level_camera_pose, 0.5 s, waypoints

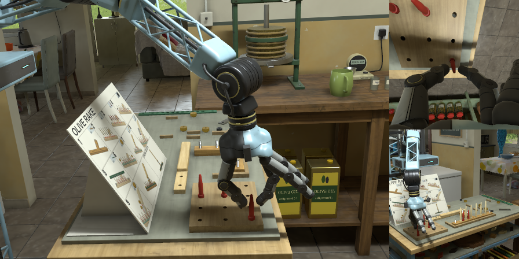R 106 476 838, 10 99 0, 99 -10 -3, 18, tips 0 -23 175, 30 125 157, 0 19 178, -30 123 158. Base. Camera 565, -2 34 94, 100 5 0
R527619460510599500599490497018t500500500i500500500m500500500r500500500 B500500500

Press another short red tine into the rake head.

R526622460510599500599490496014t500504501m500498501r500502498
